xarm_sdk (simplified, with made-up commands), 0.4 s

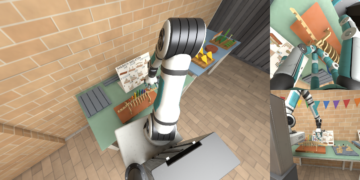R 423 -178 201, -2 0 -100, -18 98 0, 4, tips 0 -8 146, 89 -28 145, 6 8 146, -6 9 146, -89 -29 145. Base. Camera 6 157 913, 51 -23 -83, -41 -91 0
arm.set_servo_cartesian([422.7, -177.7, 200.9, 179.9, -1.3, -169.5])
arm.set_gripper_position(19)
arm.move_thumb(0.0, -8.5, 145.9)
arm.move_index(88.9, -28.5, 144.8)
arm.move_middle(6.0, 8.3, 146.2)
arm.move_ring(-6.4, 8.5, 145.8)
arm.move_little(-89.5, -29.1, 144.7)
base.move(0.0, 0.0, 0.0)

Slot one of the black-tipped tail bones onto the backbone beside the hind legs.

arm.set_servo_cartesian([423.5, -176.8, 199.1, 179.7, -1.3, -169.3])
arm.set_gripper_position(0)
arm.move_thumb(0.0, 4.9, 137.5)
arm.move_index(89.0, -28.4, 144.7)
arm.move_middle(-2.1, -2.0, 138.7)
arm.move_ring(1.5, -0.7, 138.3)
arm.move_little(-89.3, -29.0, 144.8)
base.move(0.1, 0.0, 0.0)
